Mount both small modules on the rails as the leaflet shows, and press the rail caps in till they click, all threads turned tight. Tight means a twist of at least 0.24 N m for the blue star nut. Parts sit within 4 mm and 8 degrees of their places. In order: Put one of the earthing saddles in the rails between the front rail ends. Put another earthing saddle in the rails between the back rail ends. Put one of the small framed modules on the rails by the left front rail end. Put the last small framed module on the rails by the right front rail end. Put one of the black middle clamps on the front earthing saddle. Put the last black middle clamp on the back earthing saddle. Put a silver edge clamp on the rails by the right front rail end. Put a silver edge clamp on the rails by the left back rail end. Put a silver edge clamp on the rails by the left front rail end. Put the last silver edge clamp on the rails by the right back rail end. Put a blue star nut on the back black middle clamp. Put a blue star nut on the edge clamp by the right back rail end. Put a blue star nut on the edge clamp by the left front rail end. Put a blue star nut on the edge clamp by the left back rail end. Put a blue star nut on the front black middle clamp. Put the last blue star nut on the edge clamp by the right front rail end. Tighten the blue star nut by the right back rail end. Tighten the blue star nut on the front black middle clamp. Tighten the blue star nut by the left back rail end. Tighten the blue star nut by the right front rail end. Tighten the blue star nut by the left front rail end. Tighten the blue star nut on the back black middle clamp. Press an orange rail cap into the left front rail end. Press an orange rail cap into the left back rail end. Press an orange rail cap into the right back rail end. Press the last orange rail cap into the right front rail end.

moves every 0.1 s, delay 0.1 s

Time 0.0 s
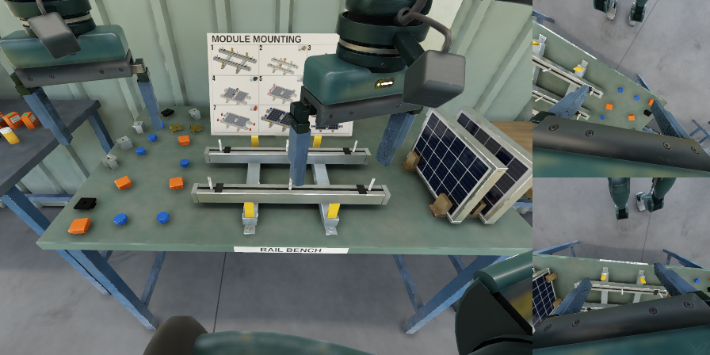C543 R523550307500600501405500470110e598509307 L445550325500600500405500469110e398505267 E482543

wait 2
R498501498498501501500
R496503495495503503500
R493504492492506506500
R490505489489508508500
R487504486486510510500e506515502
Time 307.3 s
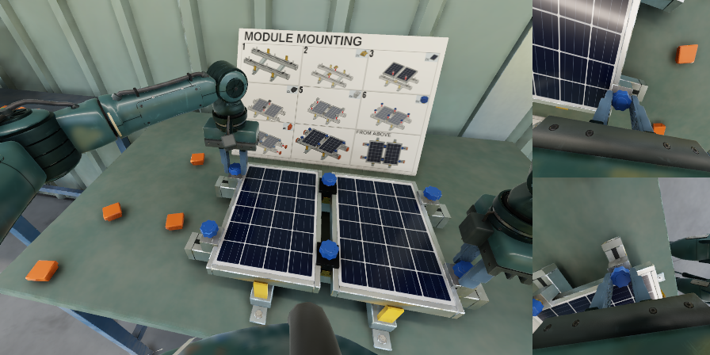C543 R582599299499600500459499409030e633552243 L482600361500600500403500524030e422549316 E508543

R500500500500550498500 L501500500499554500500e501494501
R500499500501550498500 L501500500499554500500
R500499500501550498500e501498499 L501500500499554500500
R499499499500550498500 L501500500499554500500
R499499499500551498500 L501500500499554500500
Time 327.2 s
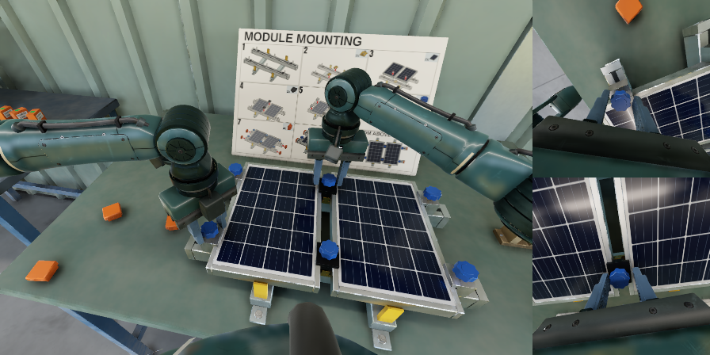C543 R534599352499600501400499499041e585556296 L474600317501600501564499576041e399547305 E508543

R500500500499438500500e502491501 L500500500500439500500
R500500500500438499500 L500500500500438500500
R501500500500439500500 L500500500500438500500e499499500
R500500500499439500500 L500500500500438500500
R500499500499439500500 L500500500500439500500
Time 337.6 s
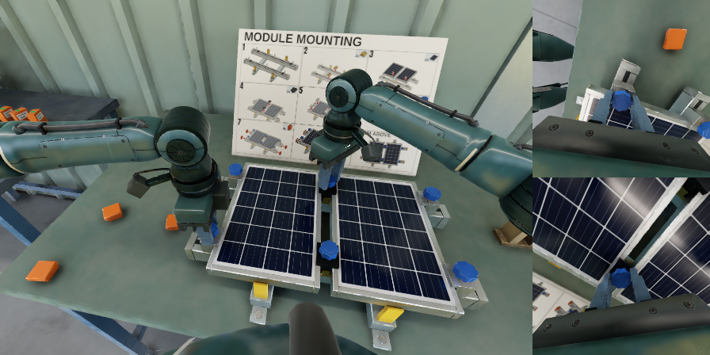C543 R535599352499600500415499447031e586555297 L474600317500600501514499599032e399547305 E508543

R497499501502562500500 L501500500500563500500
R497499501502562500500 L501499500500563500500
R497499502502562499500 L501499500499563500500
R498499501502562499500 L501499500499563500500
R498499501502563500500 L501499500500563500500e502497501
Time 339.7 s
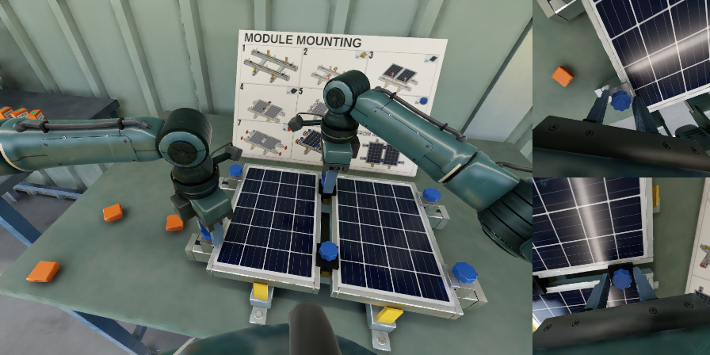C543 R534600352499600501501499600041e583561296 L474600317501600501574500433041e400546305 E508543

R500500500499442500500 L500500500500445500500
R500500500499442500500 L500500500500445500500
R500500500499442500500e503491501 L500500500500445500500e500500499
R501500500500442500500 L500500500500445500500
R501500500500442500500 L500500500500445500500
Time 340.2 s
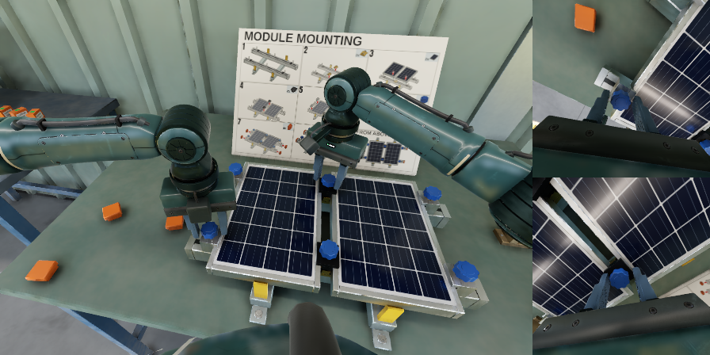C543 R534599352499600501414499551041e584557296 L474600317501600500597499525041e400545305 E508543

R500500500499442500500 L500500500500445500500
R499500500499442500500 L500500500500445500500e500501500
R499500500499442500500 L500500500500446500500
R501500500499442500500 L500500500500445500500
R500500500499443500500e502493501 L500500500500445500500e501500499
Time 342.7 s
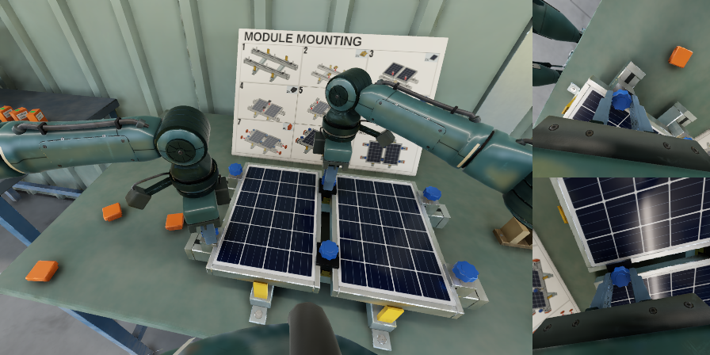C543 R535599352499600500472500404030e586553297 L474600317501600501484499599030e399547305 E508543

R499500500502551500500 L500500500500559501500
R499500500502551500500 L500500500500559501500
R499500500501550499500 L500500501500559501500
R498499499501550499500e499501500 L500500501500559501500
R498499499501549499500 L500500501500556501500
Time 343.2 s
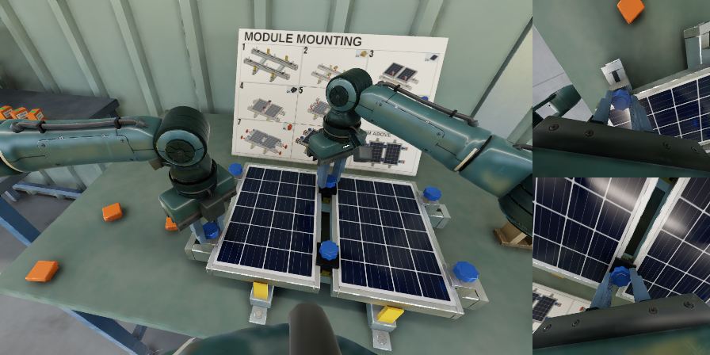C543 R535599352499600500407499463030e585555297 L474600317501600501578499562030e399546305 E508543

R498499499501539499500 L500500501500543501500
R498499499501527499500 L500500501500528501500e502494502
R498499499501521499500 L500500501500521501500
R497499499501520499500 L500500501500519501500
R497499499501520499500 L501500501500519501500
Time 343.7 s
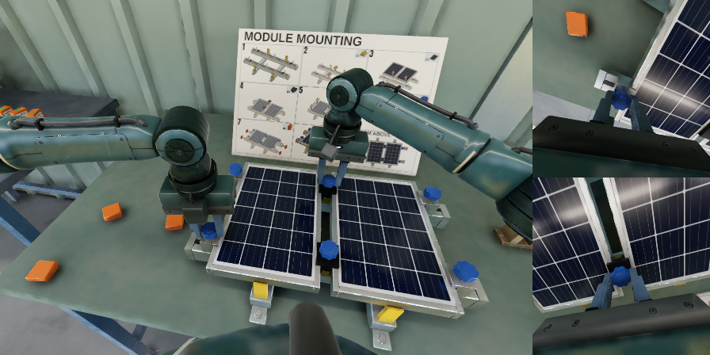C543 R535599352499600501404499526030e585556296 L474600317501600500600499497030e399544305 E508543

R497499499500519500500 L501500501500519501500
R497499499500515500500 L501500501500516501500
R497499499500510500500 L501500501501511500500
R500500500500495500500 L500500500500496500500
hold
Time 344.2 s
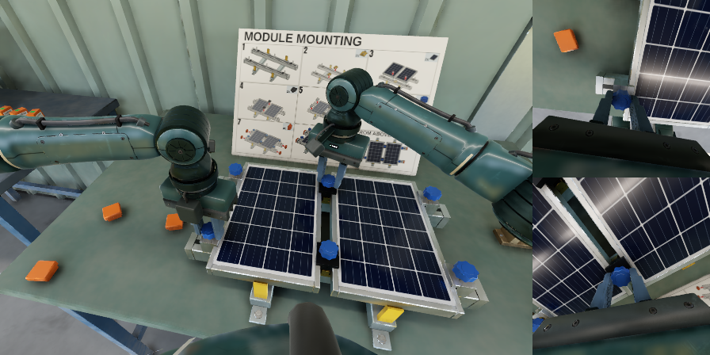C543 R535599352499600501416499554030e585557296 L474600317501600500596500472030e399544305 E508543

hold
hold
hold
R500500500500505500500
R500500500500509500500
R500500500500512500500
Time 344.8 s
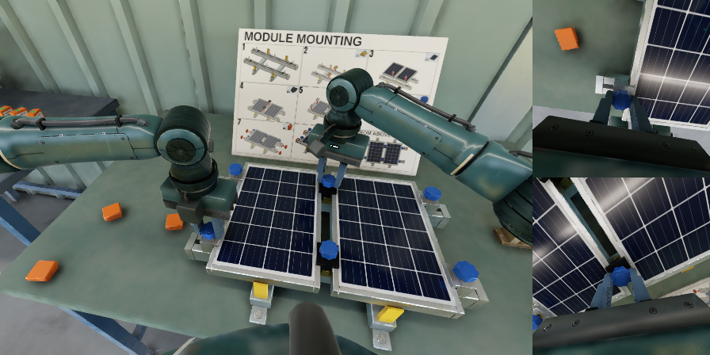C543 R535599352499600501413499550030e585557296 L474600317501600500597500476030e399545305 E508543

R500500500500512500500
R500500500500512500500
R500500500500512500500
R500500500500513500500
R499500500500513500500
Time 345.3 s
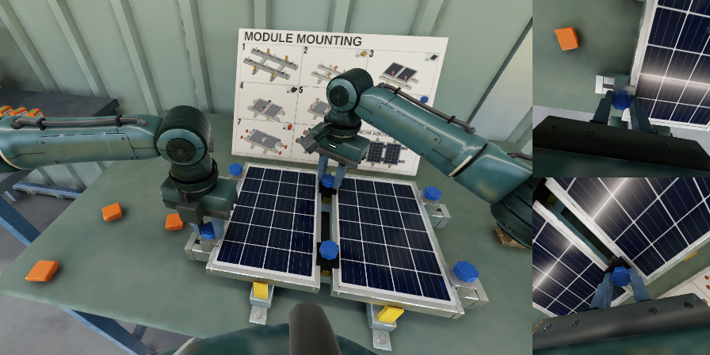C543 R535599352499600501426499567030e585558296 L474600317500600500597500476030e399545305 E508543

R499500500500512500500
R499500500500512500500
R499500500501513500500
R499500500500512500500
R499500500500509500500
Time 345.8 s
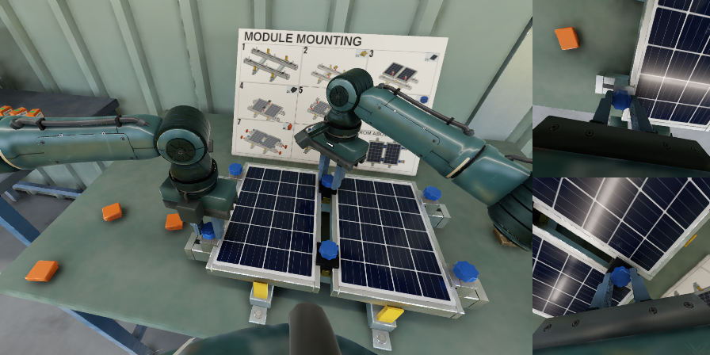C543 R535599352499600501442499582030e584559296 L474600317501600500597500477030e399545305 E508543

R499500501500507500500
R499500501500506500500
R499500501500505500500
R499500501501505500500
R499500501501505500500
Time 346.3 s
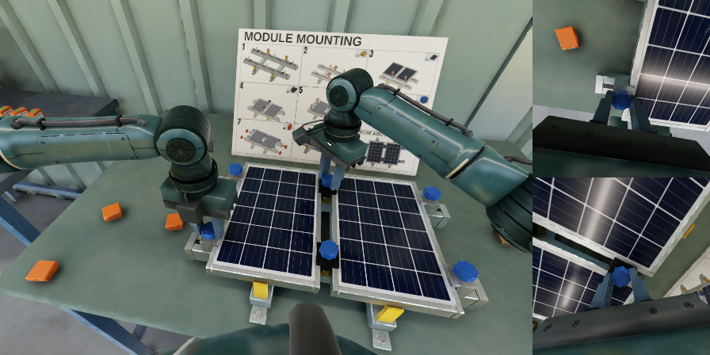C543 R535599352499600500451499587030e584560296 L474600317500600500597500477030e399545305 E508543

R500500500500499500500 L500500500500500500500
hold
hold
hold
hold
R500500500500503500500
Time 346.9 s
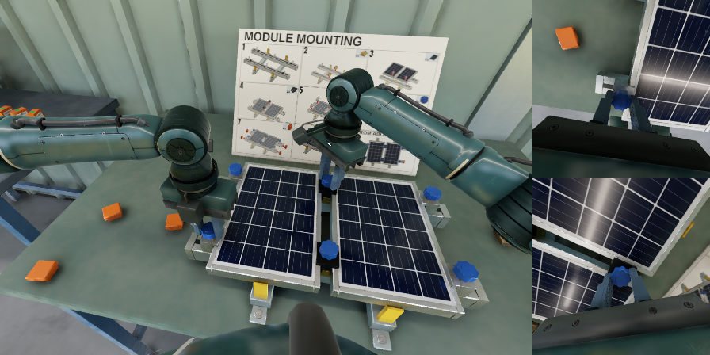C543 R535599352499600501453499588030e584560296 L474600317500600500597500477030e399545305 E508543

R500500500500507500500
R500500500500511500500
R500500500500512500500
R500500500500497500500
hold
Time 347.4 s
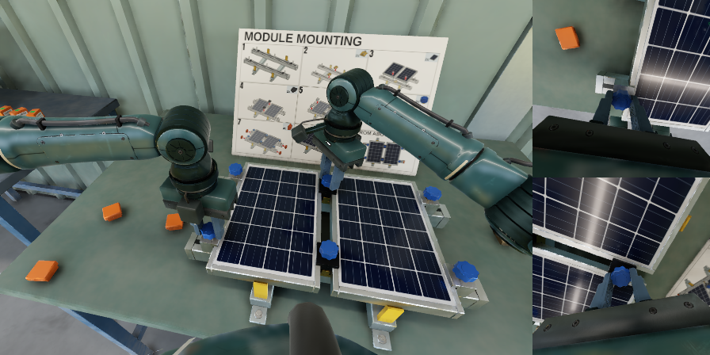C543 R535599352499600501462499593030e584560296 L474600317500600500597500477030e399545305 E508543

hold
hold
hold
R500500500500499500516 L500500500500500500516
hold
hold
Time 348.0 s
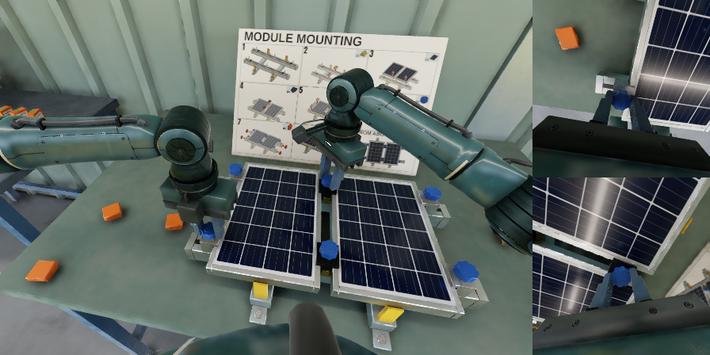C543 R535599352499600501457499590034e584560296 L474600317500600500597500477030e399545305 E508543

hold
hold
hold
R505489498 L497487503500499500500
R511478494e514485498 L492476508500496500514
R524469488503500500500e531473493 L480476514502485501500
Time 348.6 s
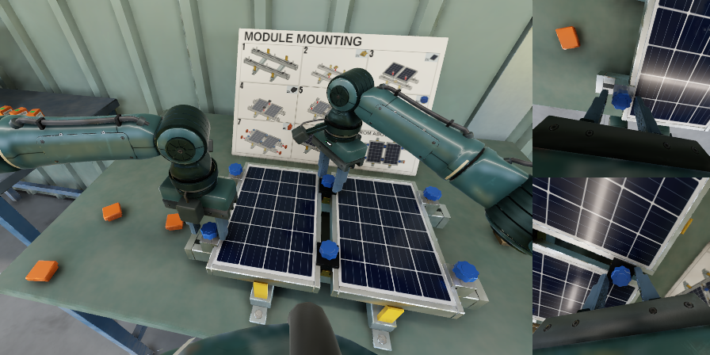C543 R536598352499600501457499590046e584560296 L474598317500600500597500478046e399544305 E508543

R535469482505500499500e545470483 L469485518503473501500
R543472477508500499500e551476474 L466493518503464501500
R546475475510500498500 L469498515504460501500
R549478475512500498500 L473501512505459501500
R551479476514500498500 L474502511505459501500
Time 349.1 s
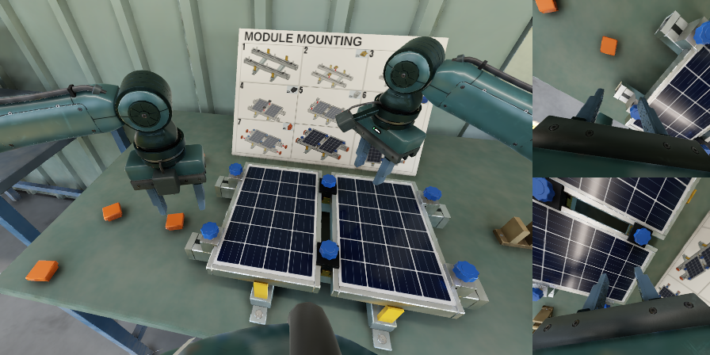C543 R554583343501599512456489589046e606548286 L460591325498600504597500526060e390541297 E508543

R551481475514500498500 L475503510505460500500
R550481475514500497500 L476503510506460499500
R549481476514500497500 L477503509506459499500e489499487
R549481476513500498500 L478503509506459498500e490498487
R548480476511500498500 L478503509507459498500
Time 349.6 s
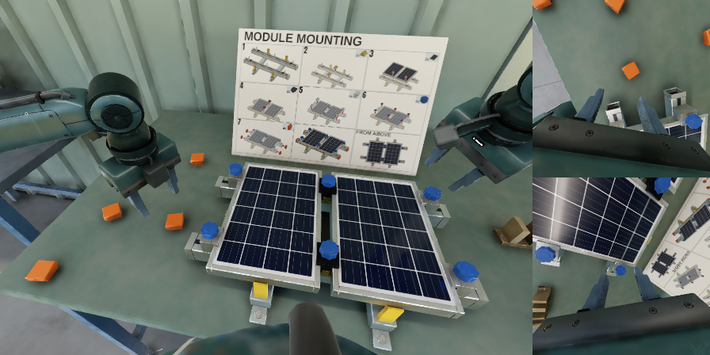C543 R580572330505592538456468584046e628546258 L447592331494599511554494584060e384541290 E508543

R544481477509500499500 L478503508507459497500
R534484482506500499500 L478503508508460497500
R524488488503500499500 L479504508508460496500
R512494494501500500500 L479505508508460495500
L479505509508460495500
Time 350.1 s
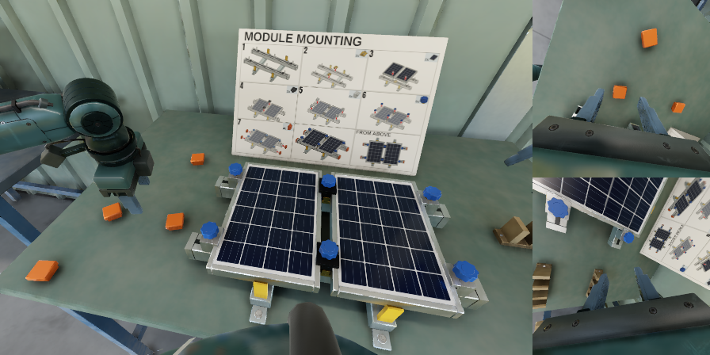C543 R600563320508585551454457578046e635541232 L435594335490598517483481597060e379542284 E508543

L478505509509460495500
L478505508509460494500
L478505508509460493500
L478506508510461493500e494498489
L478507508510461492500
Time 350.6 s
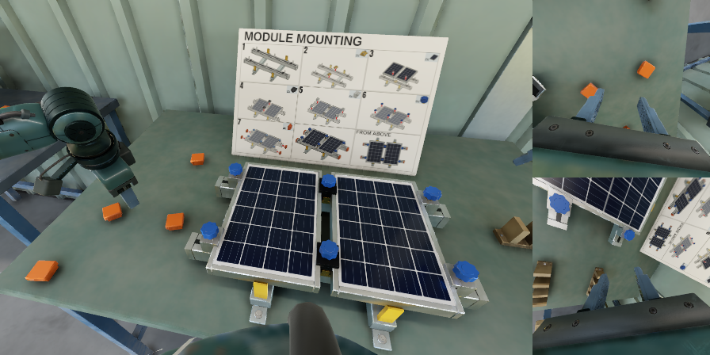C543 R602563319507585552455457578046e635541231 L424597340486596523422475557060e375543277 E508543

L477508509510461492500
L476510509511461491500
L476512510511461491500
L475514509511463491500
L477517510511466491500
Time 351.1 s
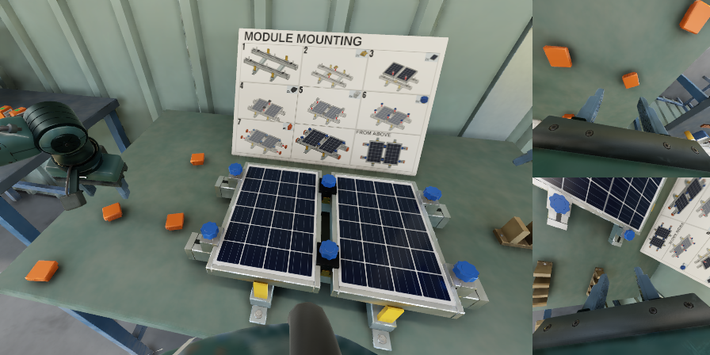C543 R602563319507585552455457578046e635541231 L412601344482594529402485488060e373544272 E508543

L481520509509473493500
L486520507506482495500
L493513503503491497500
L497505501
hold
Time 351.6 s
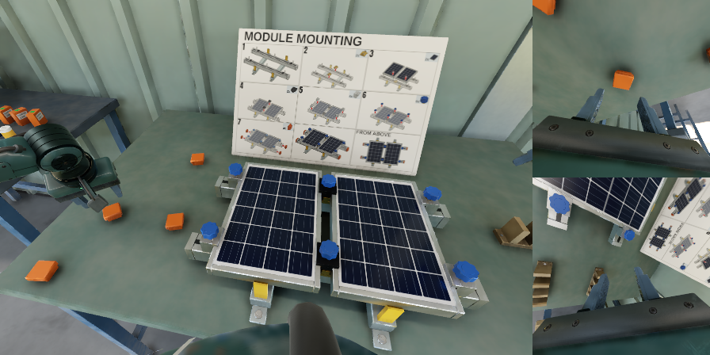C543 R602563319507585552455457578046e635541231 L403610348480592533415500448060e372545270 E508543

hold
L500513502
L499525504
L498530505
L498526504
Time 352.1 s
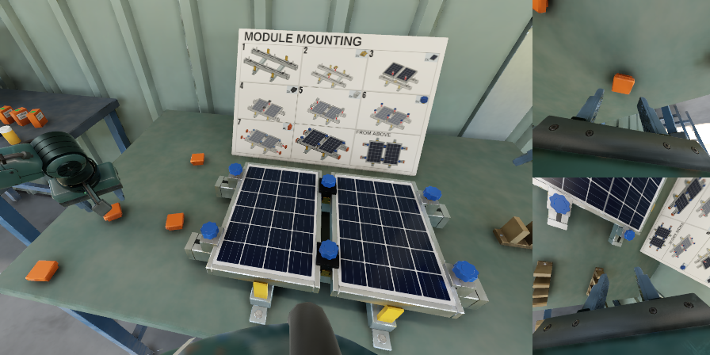C543 R602563319507585552455457578046e635541231 L403616349480592533415500447060e373547271 E508543

L498517502500499500500
L499507501
hold
L500500500
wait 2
L500500500500500500460
L500500500500500500460
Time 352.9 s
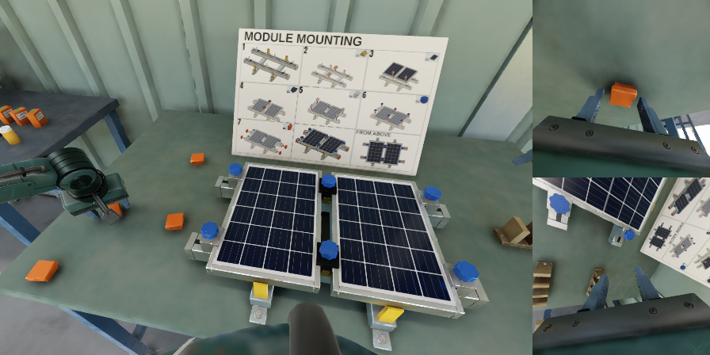C543 R602563319507585552455457578046e635541231 L402623351479592533415500447060e374549273 E508543

L500500500500500500460
L500500500500500500460
L500500500500500500460
hold
hold
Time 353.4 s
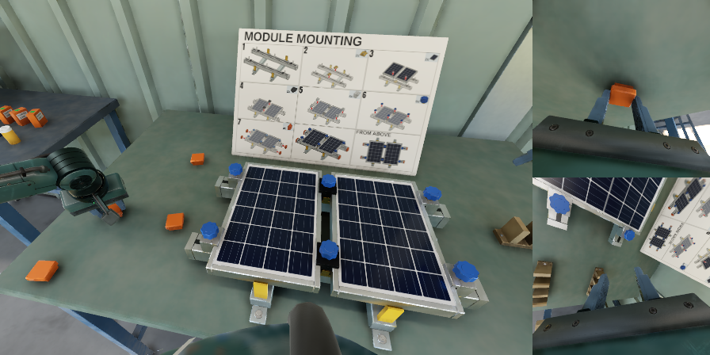C543 R602563319507585552455457578046e635541231 L402623351479592533415500447039e374549273 E508543

hold
L506490496499500499500
L514481491498499496500
L525479484496494486500
L534485478492489475500
L538491477489486468500
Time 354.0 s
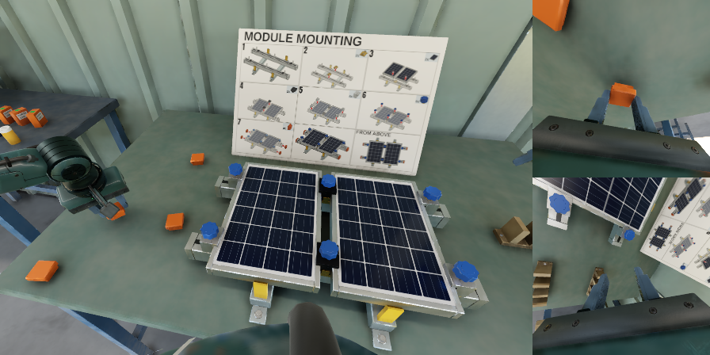C543 R602563319507585552455457578046e635541231 L409617346490595528419509442039e373547271 E508543

L537495478487486466500
L535498480485486466500
L534499481483486467500
L534499481481486468500
L533499481479487469500e501502504
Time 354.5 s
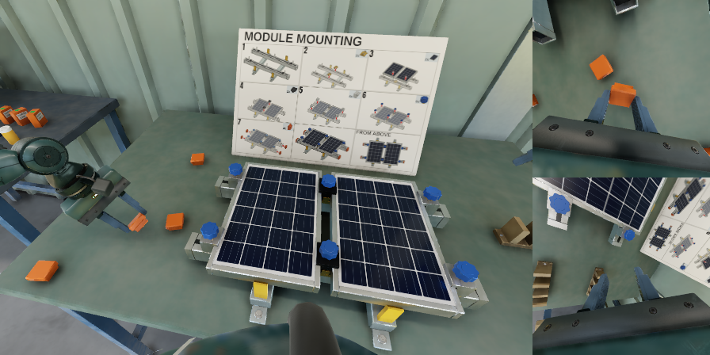C543 R602563319507585552455457578046e635541231 L428614335542590507449530419039e371546266 E508543

L533499481478489470500
L533498482477490471500
L534500481476491472500
L535501483477493475500
L531503485482495481500
